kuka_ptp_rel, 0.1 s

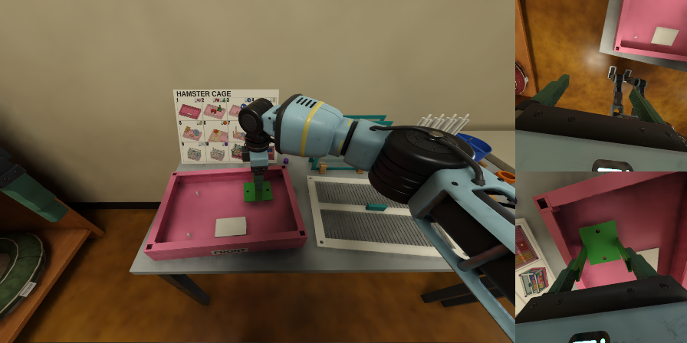R joints 118 3 -93 61 90 -87 142, 595 -1 869, 0 -1 -100, -100 -9 0, 85. L joints 143 73 -77 129 120 -113 62, 330 329 1081, -2 1 -100, -1 -100 -1, 110. Torso joints 373. Base. Head 0 45. Camera 207 0 1278, 71 0 -71, 0 -100 0

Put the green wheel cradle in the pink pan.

R: PTP_REL {A1 -0.18, A2 -0.03, A3 -0.05, A4 -0.04, A5 -0.12, A6 0.14, A7 0.00}
R: GRIP(74.7)
